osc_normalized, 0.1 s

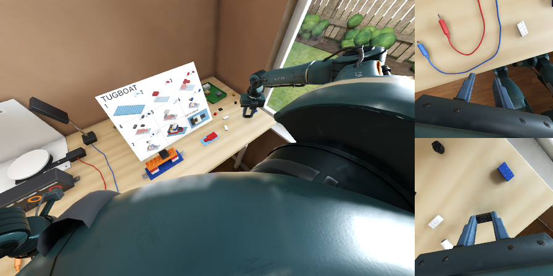R 391 -555 817, 0 -2 -100, -62 -78 2, 31. L 298 218 869, -1 -1 -100, -52 -85 1, 38. Base. Head -37 54. Camera 87 -45 1348, 47 -36 -80, -61 -79 0

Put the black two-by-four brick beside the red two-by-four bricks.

[0.007, 0.061, 0.039, -0.019, -0.004, 0.182, 1.00, 0.000, 0.000, 0.000, 0.000, 0.000, 0.000, 0.31, 0.000, 0.000, 0.000, 0.000, 0.000]
